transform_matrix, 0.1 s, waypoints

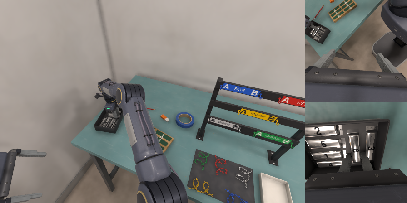R 551 -530 17, -10 -4 -99, 36 -93 0, 26. L 426 -66 234, -27 -58 -77, -70 67 -26, 110. Camera 16 -74 720, 38 -64 -66, -86 -51 0
right matrix: 0.928 0.359 -0.096 0.551 0.357 -0.933 -0.040 -0.530 -0.104 0.003 -0.995 0.017; gripper: 0.026
left matrix: -0.663 -0.698 -0.270 0.426 -0.464 0.666 -0.584 -0.066 0.588 -0.262 -0.765 0.234; gripper: 0.110

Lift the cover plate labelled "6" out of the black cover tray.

right matrix: 0.929 0.358 -0.096 0.550 0.356 -0.934 -0.039 -0.530 -0.104 0.002 -0.995 0.015
left matrix: -0.671 -0.690 -0.271 0.427 -0.456 0.673 -0.583 -0.067 0.585 -0.267 -0.766 0.234
